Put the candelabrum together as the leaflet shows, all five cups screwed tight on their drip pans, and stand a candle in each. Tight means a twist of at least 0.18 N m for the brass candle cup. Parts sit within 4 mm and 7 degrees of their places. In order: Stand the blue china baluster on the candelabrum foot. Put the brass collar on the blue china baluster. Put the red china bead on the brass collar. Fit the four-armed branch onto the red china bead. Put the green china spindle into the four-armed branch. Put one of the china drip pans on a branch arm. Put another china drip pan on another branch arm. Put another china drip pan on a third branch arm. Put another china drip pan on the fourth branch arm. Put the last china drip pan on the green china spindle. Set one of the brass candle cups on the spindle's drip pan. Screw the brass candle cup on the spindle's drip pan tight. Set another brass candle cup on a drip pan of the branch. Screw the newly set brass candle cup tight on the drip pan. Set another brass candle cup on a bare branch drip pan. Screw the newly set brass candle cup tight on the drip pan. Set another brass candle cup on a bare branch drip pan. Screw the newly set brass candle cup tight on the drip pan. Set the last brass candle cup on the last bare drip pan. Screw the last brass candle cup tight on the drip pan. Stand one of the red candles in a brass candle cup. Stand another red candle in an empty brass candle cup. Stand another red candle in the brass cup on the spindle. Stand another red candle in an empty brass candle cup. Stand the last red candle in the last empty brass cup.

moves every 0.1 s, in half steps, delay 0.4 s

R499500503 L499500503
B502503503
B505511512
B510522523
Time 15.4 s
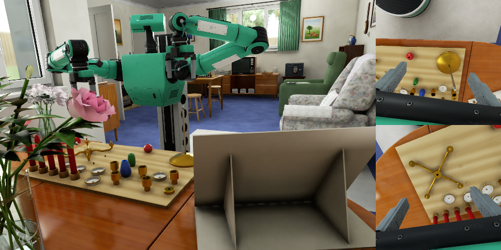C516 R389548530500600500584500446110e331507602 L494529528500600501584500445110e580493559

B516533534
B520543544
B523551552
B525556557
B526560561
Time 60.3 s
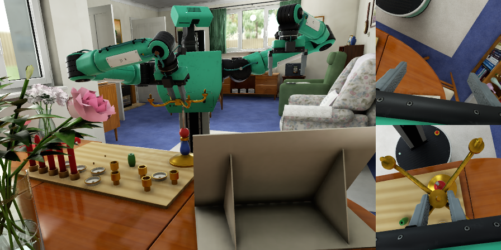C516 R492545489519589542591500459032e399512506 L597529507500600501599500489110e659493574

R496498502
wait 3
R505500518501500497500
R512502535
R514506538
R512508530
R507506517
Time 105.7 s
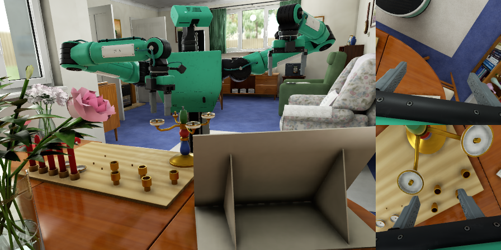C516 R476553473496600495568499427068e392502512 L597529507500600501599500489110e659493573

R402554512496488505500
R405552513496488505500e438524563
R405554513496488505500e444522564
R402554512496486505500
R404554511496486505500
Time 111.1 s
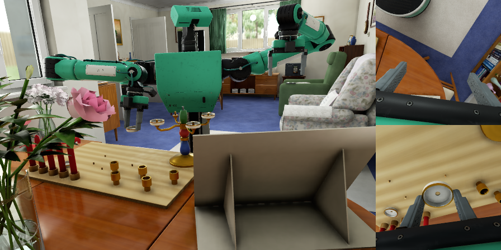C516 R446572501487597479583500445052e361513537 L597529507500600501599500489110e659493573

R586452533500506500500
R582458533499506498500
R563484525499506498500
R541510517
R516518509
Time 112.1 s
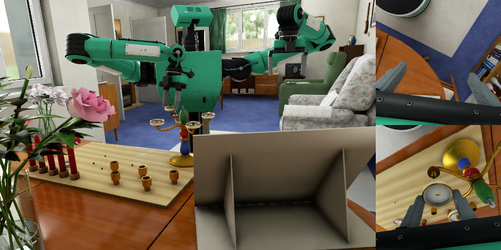C516 R481557514485597481577500436052e398495511 L597529507500600501599500489110e659493573

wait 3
R508506514
R515508524503500501500
R517512527
R514512522
R506510515
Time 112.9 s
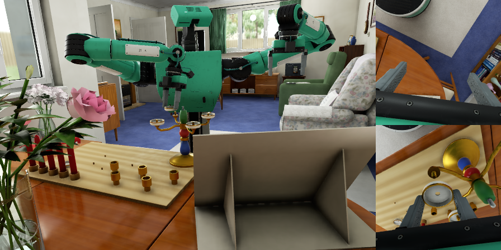C516 R481557514485597481577499437052e398495511 L597529507500600501599500489110e659493573

R501504506
hold
hold
hold
R498506501
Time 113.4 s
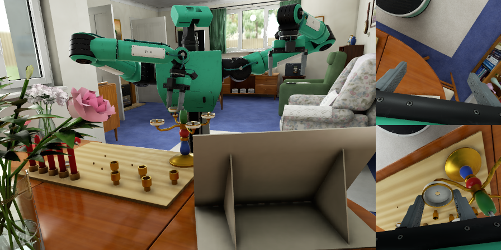C516 R485559519484597482577501437052e403495508 L597529507500600501599500489110e659493573

R498510501
R499512503
R499510503
R498510501
R496512502
R497512504
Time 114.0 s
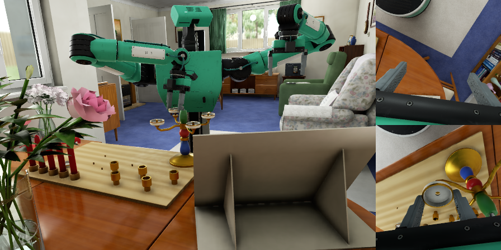C516 R485560519484597482577501437052e403496508 L597529507500600501599500489110e659493573

R499512503
R498512501
R498512501
hold
hold
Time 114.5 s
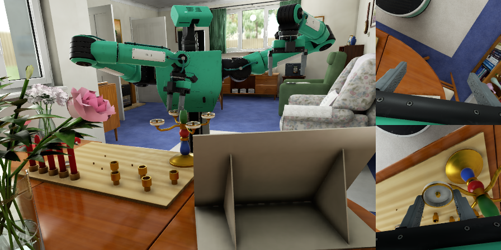C516 R485563519484597482577501437052e404497507 L597529507500600501599500489110e659493573

hold
R499502503499500498516
hold
hold
hold
R498502501
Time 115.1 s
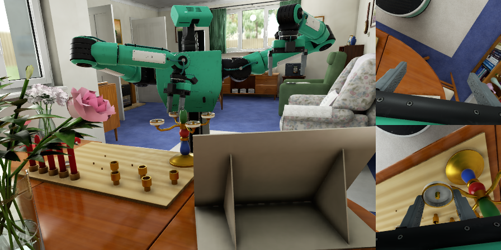C516 R485564519484597482577501437052e404498507 L597529508500600501599500489110e659493573

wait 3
R494476501
R484454500
R451454493502500499500
R417474486504500498500
R399502482504500495500
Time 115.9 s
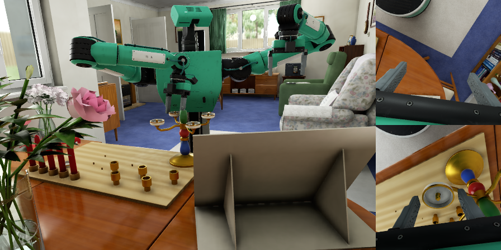C516 R485564519485597482577500437068e404498507 L597529507500600501599500489110e659493573

R396526481504500495500
R399540482505500497500e395546575
R401542481505500497500e404540584
R401542481505500497500
R399542482504500498500
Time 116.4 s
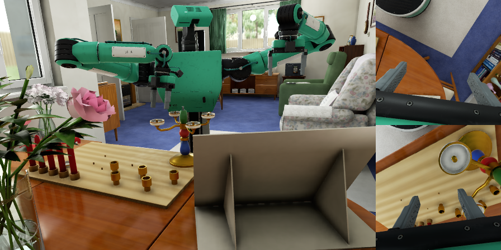C516 R467557515488598484577500437068e385499518 L597528508500600501599500489110e659493573

R399542482504500498500
R399542482504500498500
R399542482504502495500
R399542482504502495500
R398542480504500498500
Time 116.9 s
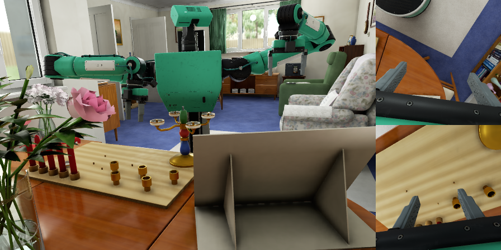C516 R444567510490599489578500437068e359512540 L597529508499600501599501489110e660494573

R401542481504500498500e478516569
R401542481504500498500e481510565
R402542483504500495500
R401542481504500495500
R401542481504500498500
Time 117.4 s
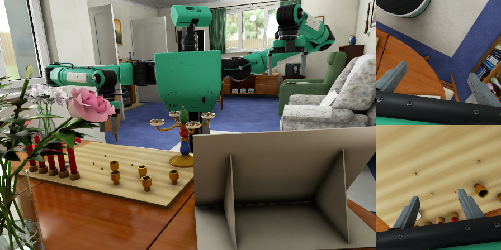C516 R415579504494600493577500437068e346522564 L597528508500600501599500489110e660494573

R404540482504500498500
R408538481504500498500
R423532485504500498500
R442524490
R470512496500500500500
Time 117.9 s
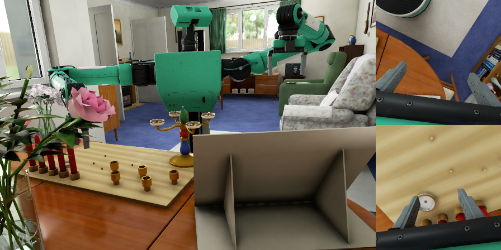C516 R389590498498600498577500437068e342525579 L597528508500600501599500489110e660493573

hold
hold
hold
hold
hold
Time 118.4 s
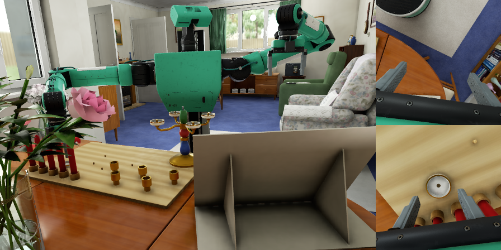C516 R373596495500600500578500437068e342527582 L597528507500600501599500489110e660493573

hold
R503500501
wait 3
R501516502
R499530503
R499540503
R498542501499500498500e500500491
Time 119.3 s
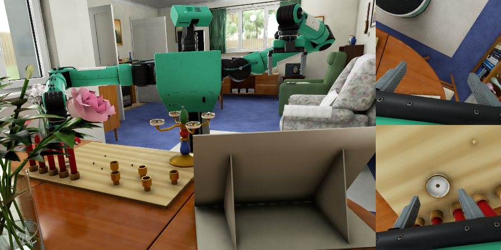C516 R374595495499600500578500437068e342527582 L597528508500600501599500489110e659493573

R499538503
R499530503
R501518502
hold
hold
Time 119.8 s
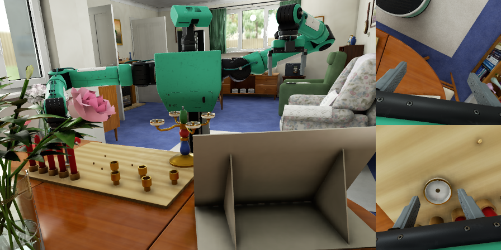C516 R374603495500600500578500437068e342528580 L597528508500600501599500489110e659493573

hold
R501502502500500500472
hold
hold
hold
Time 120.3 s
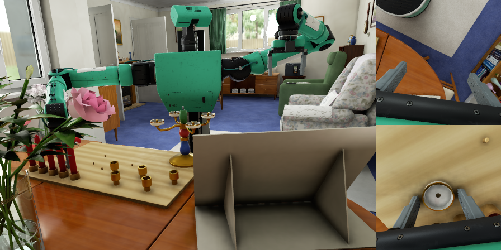C516 R374607495500600500578500437068e342528580 L597528508500600501599500489110e659493573

R507490501500502500500
R519470501501502502500
R543452500501502502500
R571444496500504500500
R591444496500506500500
R597444495500508500500e512482450
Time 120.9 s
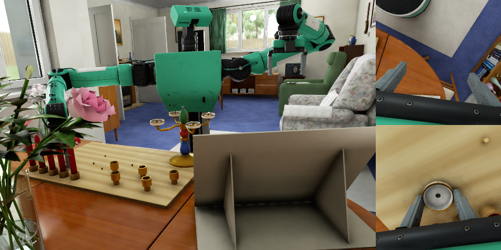C516 R374606495500600500577500436053e342528580 L597528507500600501599500489110e659493573

R597444495502506499500e513478445
R597444495502506499500e517476439
R598446497500506500500e520476437
R598444497499506498500
R597444498501506497500
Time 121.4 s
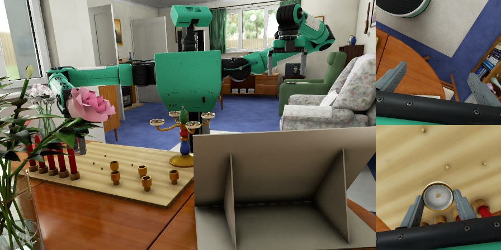C516 R393592494499600500574501433053e344526573 L597528508500600501599500489110e660493573

R597444495501506497500
R596446496500506500500
R597446495500506500500
R597444495500506500500e552456424
R597444498499506498500e557456428
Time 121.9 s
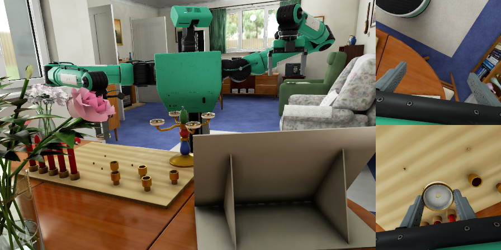C516 R418577493500600500570500429053e350520556 L597528507500600501599500489110e659494573

R597444498499506498500e561452433
R597448498500508500500
R600454496500508500500
R605464496499506498500
R607474497499506498500
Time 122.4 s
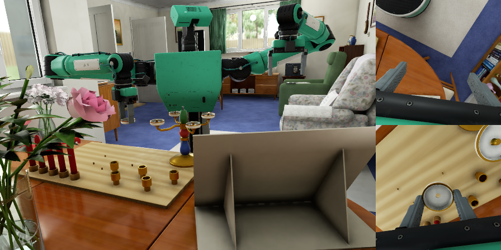C516 R444562492499600500566501425053e362511536 L597528507500600501599500489110e660493573

R607478497499508498500
R596482496e584470454
R574486499499504498500e565474469
R544492501
R517498502
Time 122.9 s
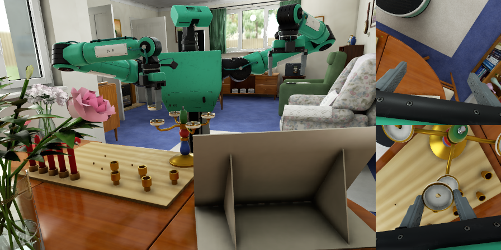C516 R471551490499600500561501421053e383501518 L597529507500600501599500489110e660493573

hold
hold
hold
hold
hold
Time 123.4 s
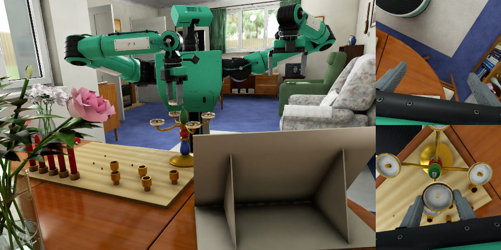C516 R488547490500600500558500419053e397497511 L597529507500600501599500489110e659493573

R495502503
R495502503500502500500
hold
hold
R514504513500498500500
R528506523
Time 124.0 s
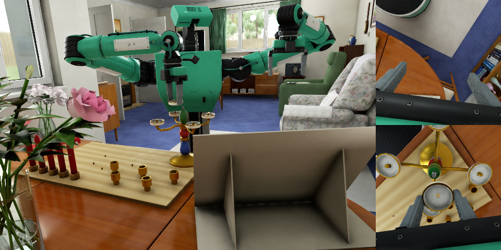C516 R488547490500600500558500419053e397497511 L597529507500600501599500489110e660493573

R533510528
R528510523
R515508515
hold
hold
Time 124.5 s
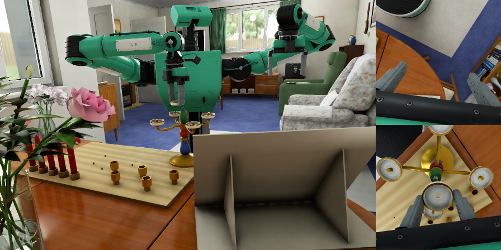C516 R491548492500600500558501419053e399496510 L597529507500600501599500489110e660493573

hold
R499502503
R499506503
R499510503
R498510501
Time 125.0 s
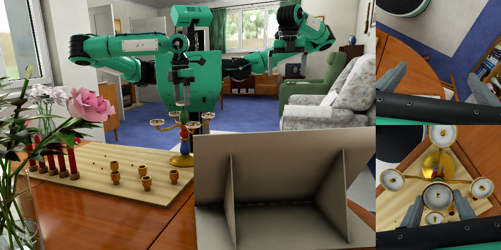C516 R494549495500600500558500419053e402496508 L597529507500600501599500489110e659493573

R498510501
R498512501
R499512503
R499510503
R499510503
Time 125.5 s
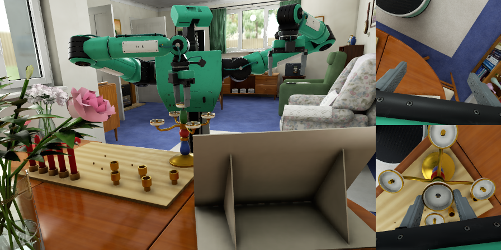C516 R495551495500600500558500419053e402497508 L597529507500600501599500489110e660493573

R499512503
R498510501
R498506501
hold
R497502504
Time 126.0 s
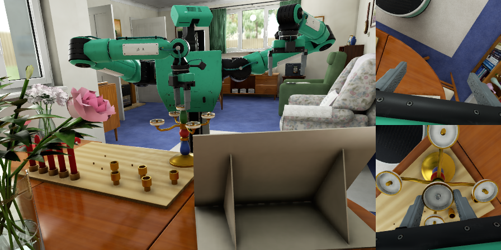C516 R495554495500600500558501419053e402498508 L597529507500600501599500489110e660493573

hold
R499502503500500500515
hold
hold
hold
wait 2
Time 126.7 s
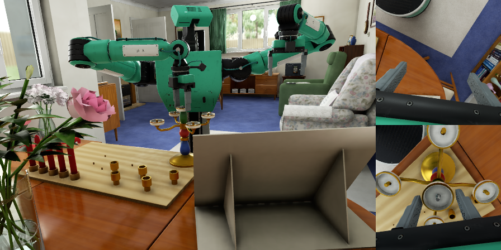C516 R495555495500600500558500419068e402499507 L597529507500600501599500489110e660493573

R497474499499494498500
R494450489497486499493
R491450466497460499500
R488468440500434500488e505502497
R485496426500420500500
R485518422500416500500
R484530424498414501500
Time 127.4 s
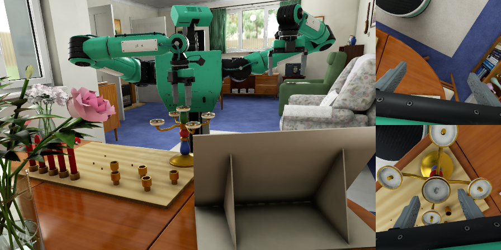C516 R494548493500600499565499424061e402497508 L597529508500600501599500489110e660493573

R484530424498414501495
R484532424498414501500e516528487
R485538426498416501495e518524488
R486556432497424499500e516536487
R489578442497434499500e516544487
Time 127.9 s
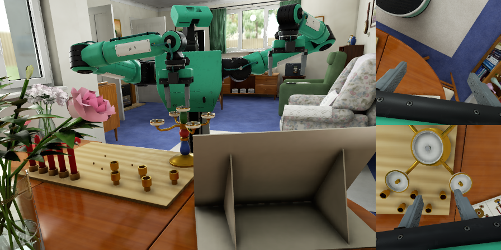C516 R491549473501600500599499487051e403504506 L597529507500600501599500489110e659493573

R490594456498446501500
R493602465498458501500
R493604470500464500500
R493602470500466500500
R494584476497472499500e511534494
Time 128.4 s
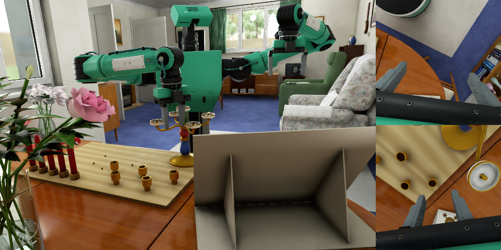C516 R488564455501600501585499553046e407514502 L597529507500600501599500489110e660493573

R496560484497480499500
R496530493
R497510499500496500500
hold
hold
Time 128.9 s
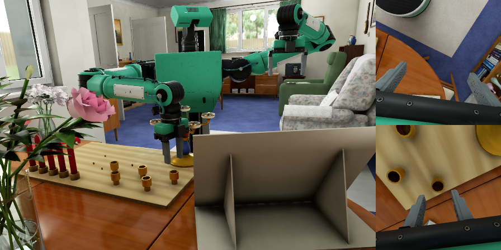C516 R487587448500600501567499575046e410528500 L597529507500600501599500489110e659494574

R502516504497502499500
R503530505
R501540506
R498540505
R498538505
